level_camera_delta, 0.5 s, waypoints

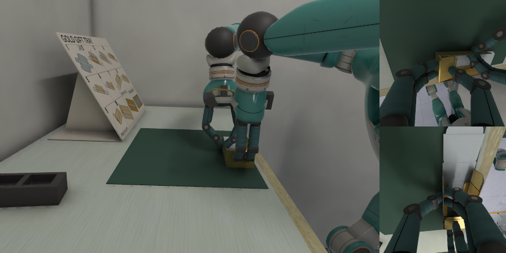R 86 211 665, 6 98 -21, 100 -6 1, 0, tips 0 -6 144, 12 7 146, -12 6 145. L 112 194 571, 1 93 36, 1 -36 93, 21, tips 0 20 145, 12 -18 147, -12 -18 147. Base. Camera 234, 1 25 97, 100 -3 0

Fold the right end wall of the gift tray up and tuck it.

R501503500500500508501t500520489i500483492m500484492 L499513496470500500482t500493500i500509500m500509500 B501500500
